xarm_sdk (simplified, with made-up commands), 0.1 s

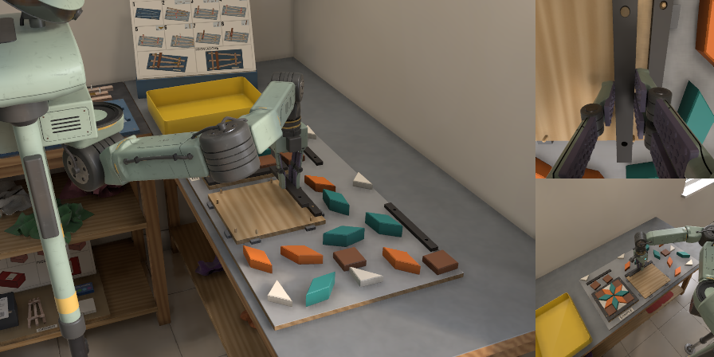R 673 6 85, 1 0 -100, 100 1 1, 18. Base. Camera 128 -1296 886, 31 81 -49, 93 -36 -1
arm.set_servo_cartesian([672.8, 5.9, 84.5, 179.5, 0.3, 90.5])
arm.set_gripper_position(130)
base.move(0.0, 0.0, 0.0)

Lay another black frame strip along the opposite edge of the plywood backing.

arm.set_servo_cartesian([620.0, 2.0, 84.5, 180.1, 0.1, 90.4])
arm.set_gripper_position(65)
